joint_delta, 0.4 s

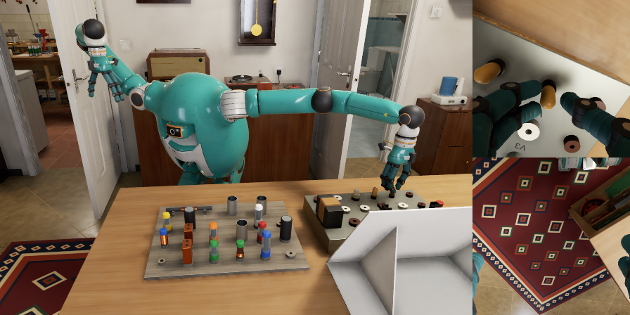R joints 24 134 47 118 -34 97 148, 301 -218 315, 0 0 -100, 0 100 0, 126, tips 0 -75 146, 12 74 147, -12 74 147. L joints 132 137 -115 47 -81 90 80, 109 823 89, 0 0 -100, -81 59 0, 17, tips 0 17 146, 12 -17 147, -12 -17 146. Torso joints 376. Base. Camera 1157 780 610, -81 -41 -41, -45 89 0

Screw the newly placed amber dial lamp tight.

L470502498515526489993501t500499500i500500500m500500500
